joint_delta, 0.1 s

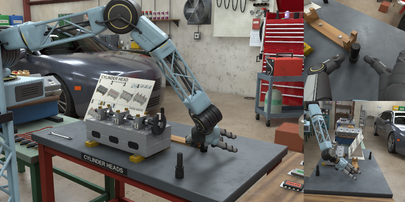R joints 76 71 7 76 60 52 -48, 513 -680 39, 74 21 -64, 30 -95 4, 56, tips 0 -41 176, 30 125 157, 0 39 178, -30 125 157. Torso joints 609. Camera -808 -1011 524, 89 39 -21, 40 -92 0

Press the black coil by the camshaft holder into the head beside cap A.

R499502501499501498499500t500500500i500500501m500499500r500501500
